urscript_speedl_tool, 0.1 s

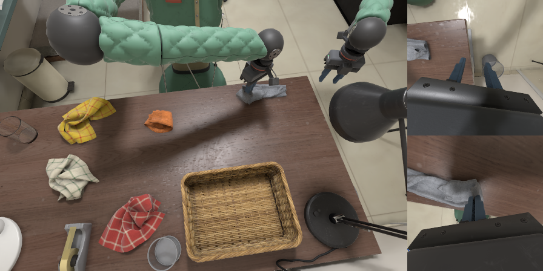R 170 671 487, -9 99 -5, -78 -11 -62, 3. L 481 657 522, 0 100 0, 98 0 -18, 43. Base. Camera 740, -1 92 40, 100 1 0

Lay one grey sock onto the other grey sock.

speedl(in_tool([0.012, -0.073, 0.022, -0.58, -0.07, 0.26]), a=5) # right
rq_move(252) # right
speedl(in_tool([0.000, 0.004, 0.003, 0.00, 0.00, 0.00]), a=5) # left
rq_move(156) # left
set_base([0.000, 0.000, 0.00])
